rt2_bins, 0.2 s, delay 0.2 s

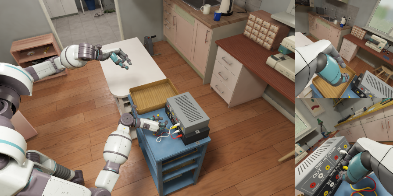R 750 35 125, 80 36 -48, 41 -91 0, 8, tips 21 38 153, 24 79 155, 8 54 93. L 630 291 439, 56 -47 -68, -64 -77 0, 9, tips 21 -38 153, 23 -79 155, 9 -55 93. Base. Camera 455 -670 1113, 20 68 -71, 93 -35 -7

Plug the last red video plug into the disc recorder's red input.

0 121 149 117 126 131 156 238 128 128 128 128 128 128 128 128 128 128 128 128 128 128 128 235 128 128 128 128 128 128 128 128 128 128 128 128
